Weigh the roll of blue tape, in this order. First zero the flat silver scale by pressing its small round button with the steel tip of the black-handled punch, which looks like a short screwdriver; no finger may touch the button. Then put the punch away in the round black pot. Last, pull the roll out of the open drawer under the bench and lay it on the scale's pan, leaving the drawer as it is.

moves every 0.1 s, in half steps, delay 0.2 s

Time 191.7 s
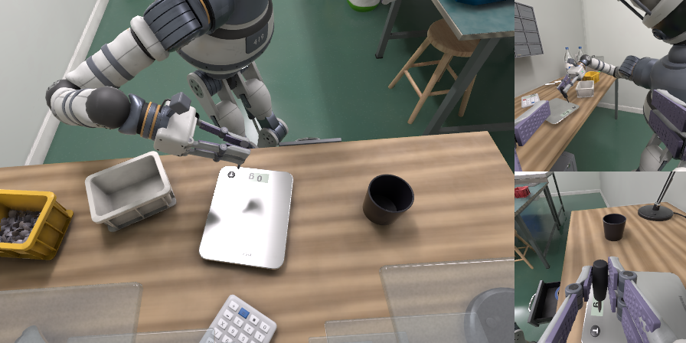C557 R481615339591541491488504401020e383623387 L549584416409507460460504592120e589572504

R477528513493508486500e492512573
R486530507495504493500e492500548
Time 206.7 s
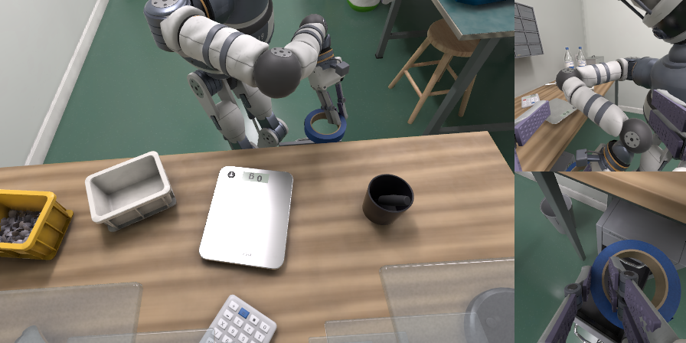C557 R545653395530579447413500450022e503588365 L549583416409507460460504592120e588572504

R454412438501514502500e434414464
R446428422499510503500
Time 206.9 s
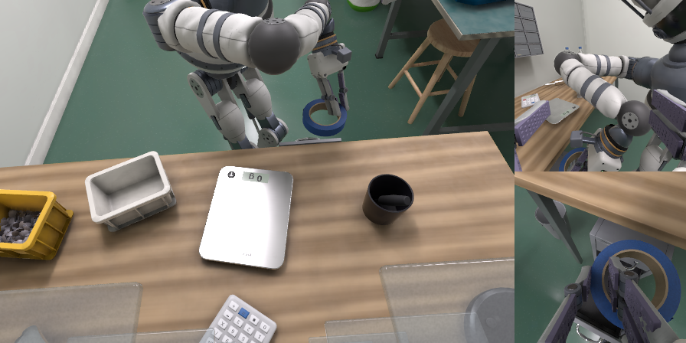C557 R542642391527580446410500456022e499576364 L549584416409507460460504592120e589572504

R439446407498508501500
R438460403498508501500
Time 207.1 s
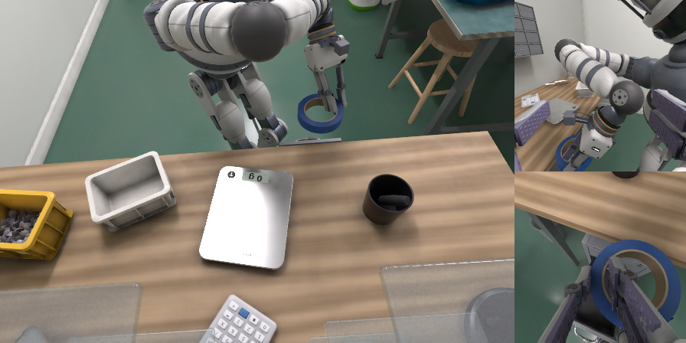C557 R537635384525580445409500459022e491570359 L549584416409507460460504592120e589572504

R434470400
R433476397
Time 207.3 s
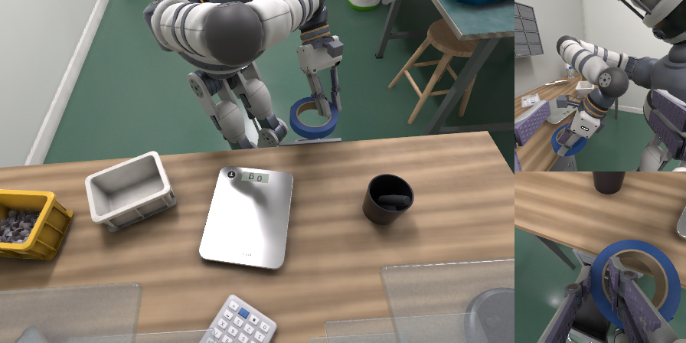C557 R531631374524580445408501461022e480568352 L549584416409507460460504592120e589572504

R431484397
R432488399
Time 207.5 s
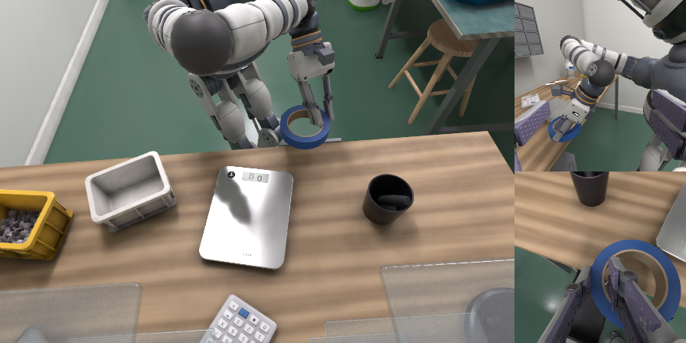C557 R525629364523580445408501462022e468568347 L549584416409507460460504592120e589572504

R431492397
R432494395
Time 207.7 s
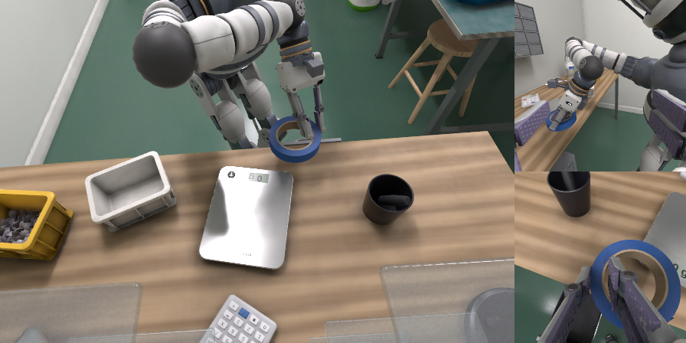C557 R518627355523580445408501462022e455569343 L549584416409507460460504592120e589572504

R433496397
R431498397
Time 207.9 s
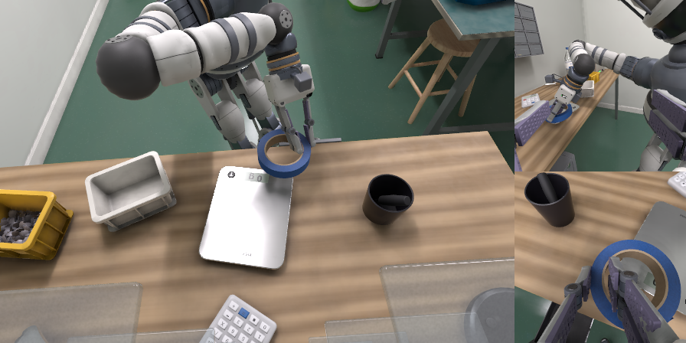C557 R512627344523580445408500462022e442573341 L549584416409507460460504592120e589572504

R432504399
R436512404
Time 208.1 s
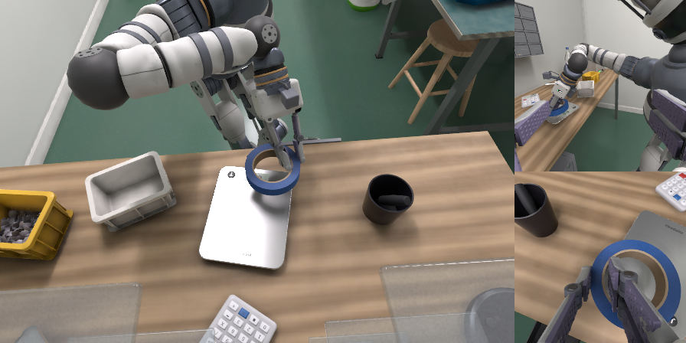C557 R507627337523580445408500462022e435575341 L549584416409507460460504592120e589572504

R449524423
R463530445
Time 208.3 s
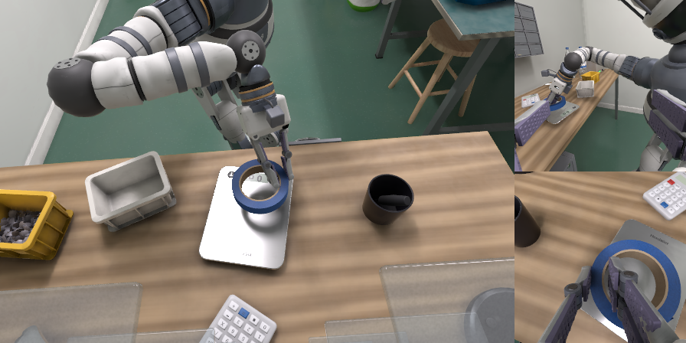C557 R500628325523580445407500462022e420582344 L549584416409507460460504592120e589572504

R482522473
R492510490
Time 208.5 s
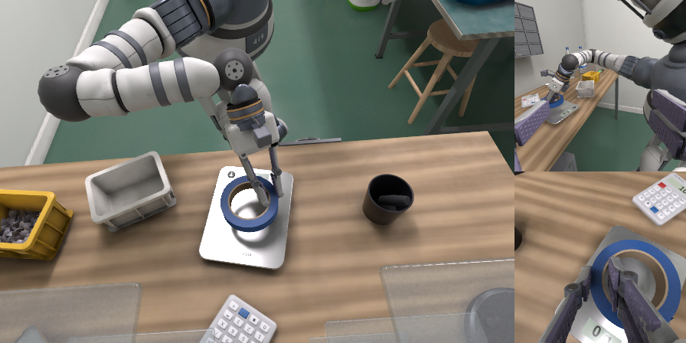C557 R496631319523580444407500462022e415586345 L549584416409507460460504592120e589572504

hold
hold
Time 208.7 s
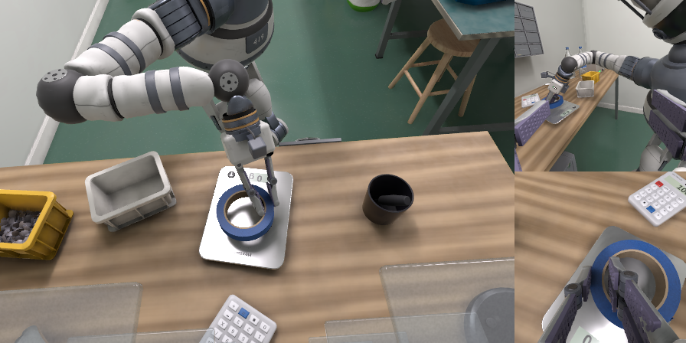C557 R495632318523580444407500462022e414586346 L549584416409507460460504592120e589572504

hold
R501516497
R501530497
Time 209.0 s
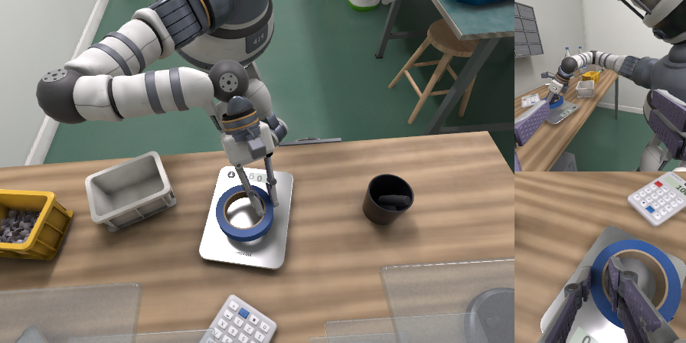C557 R495632318523580444407500462022e414587346 L549584416409507460460504592120e589572504

R502534499
R500524500
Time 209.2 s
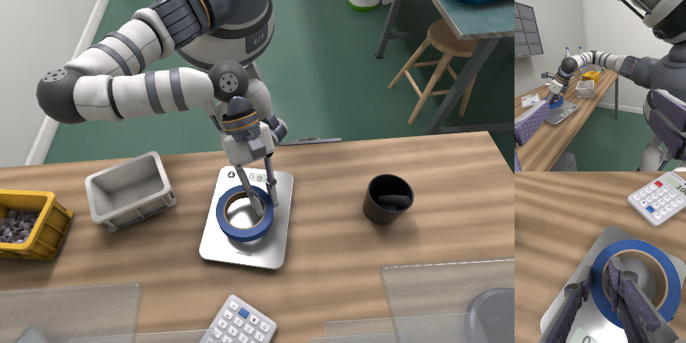C557 R495634318522580444407500463022e415587345 L549584416409507460460504592120e589572504

R500514500
hold
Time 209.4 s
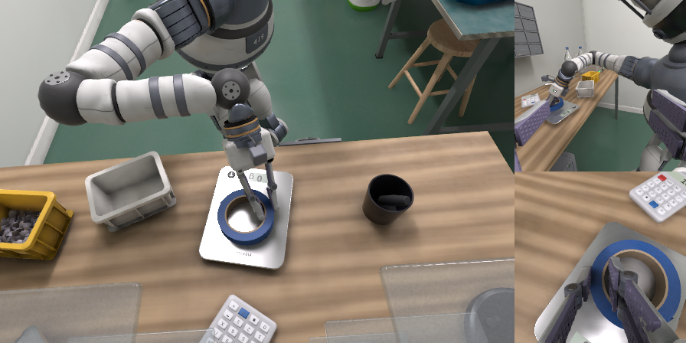C557 R495637317523580444407500462022e415588345 L549584416409507460460504592120e589572504

hold
R500502500500500500522
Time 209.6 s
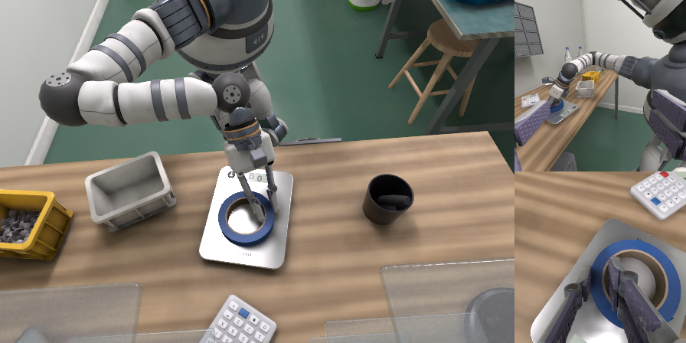C557 R495638317523579444407500462022e415588345 L549583416409507460460504592120e589572504

hold
hold
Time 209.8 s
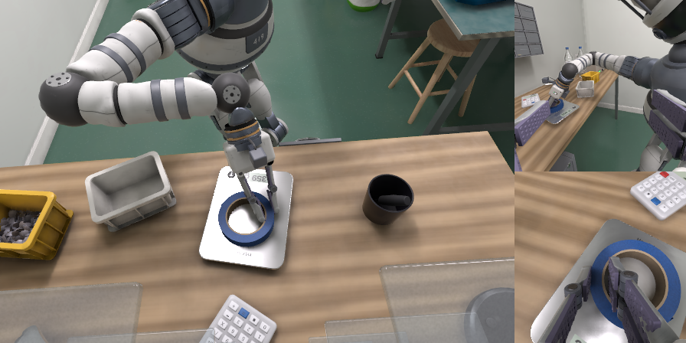C557 R495638317523579444407500462022e415588345 L549584416409507460460504592120e589572504

hold
R500500500
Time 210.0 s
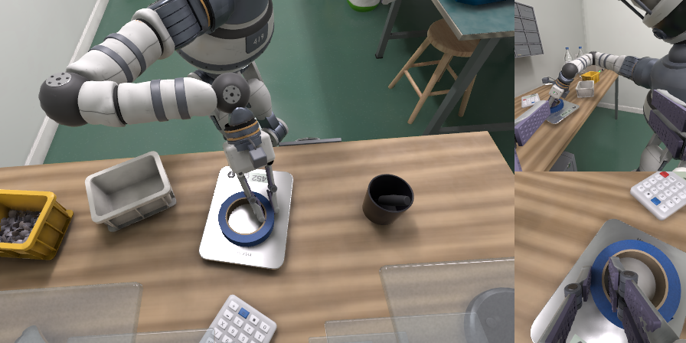C557 R495638317523579444407500462023e415588345 L549584416409507460460504592120e589572504

hold
hold
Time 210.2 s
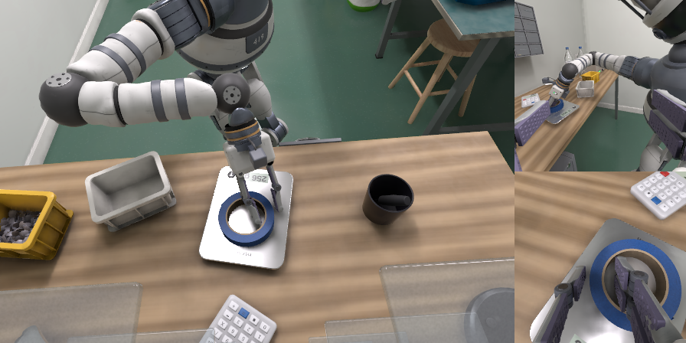C557 R495638317523580444407500462044e415588345 L549584416409507460460504592120e589572504

hold
R498464505500500500540
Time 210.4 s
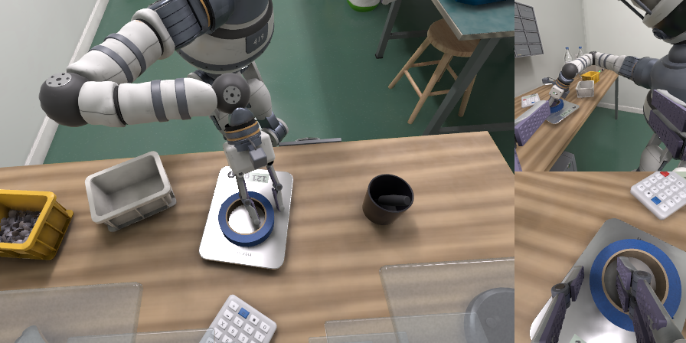C557 R495638317523579444407500462044e415588345 L549584416409507460460504592120e589572504

R494428513500500500540
R490400527500500500540
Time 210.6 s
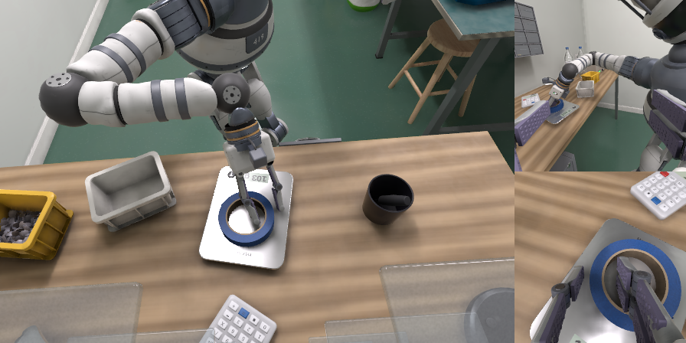C557 R495638318523580444407500462044e414588345 L549584416409507460460504592120e589572504

R487396534501500502540
R487408534501500502540
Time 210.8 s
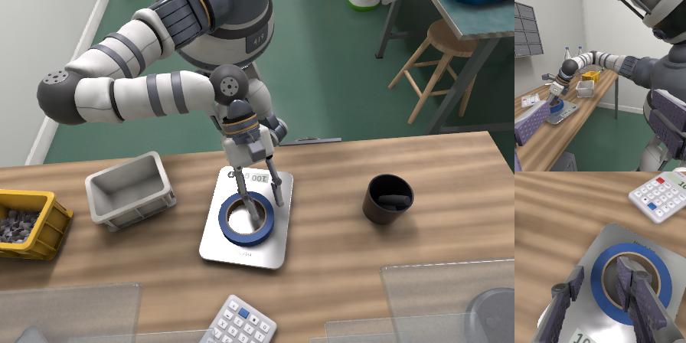C557 R494629319523579444407500462044e413585346 L549584416409507460460504592120e589572504

R489428529501500502540
R493460517500500500536
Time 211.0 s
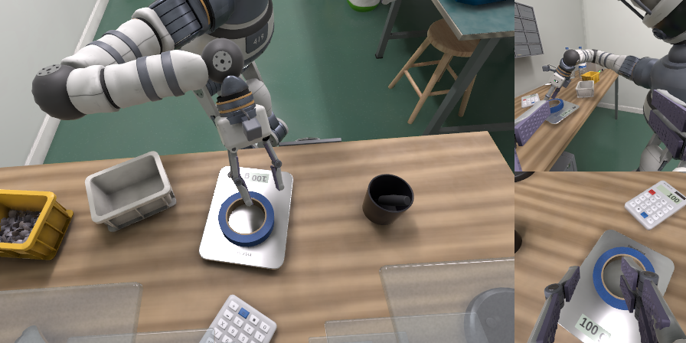C557 R493619323523579444407500462078e413583347 L549584416409507460460504592120e589572504

hold
hold
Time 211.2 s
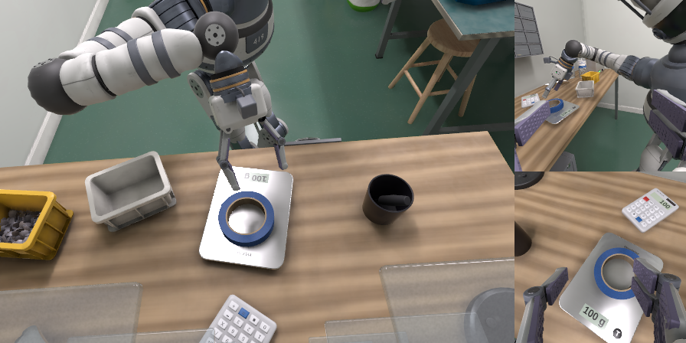C557 R492613325523579444407500462089e413581347 L549584416409507460460504592120e589572504

hold
hold
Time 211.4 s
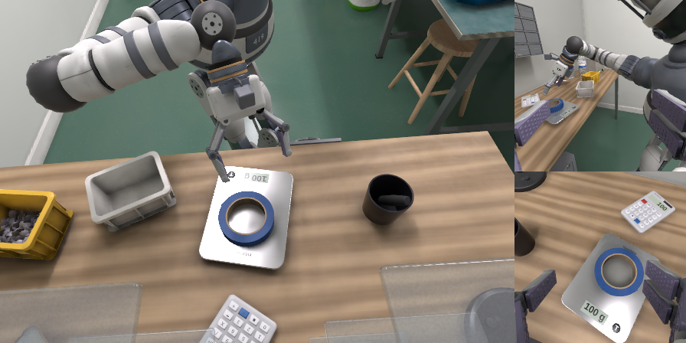C557 R492612326523579444407500462120e413581347 L549584416409507460460504592120e589572504

hold
hold
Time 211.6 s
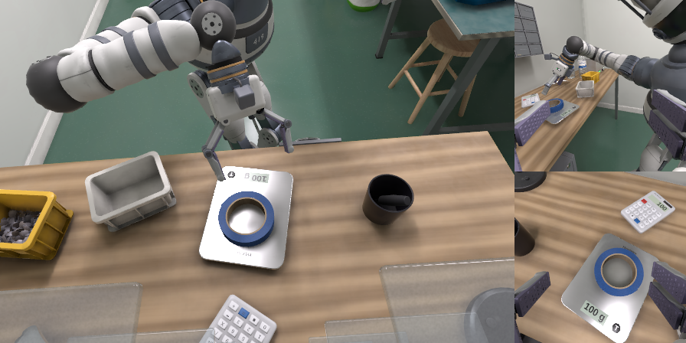C557 R492612326523579444407500462120e413581347 L549584416409507460460504592120e589572504

hold
hold
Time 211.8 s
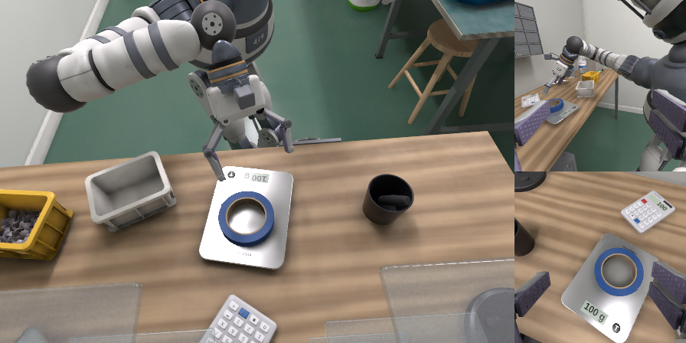C557 R492612326523579444407500462120e413581347 L549584416409507460460504592120e589572504

hold
hold
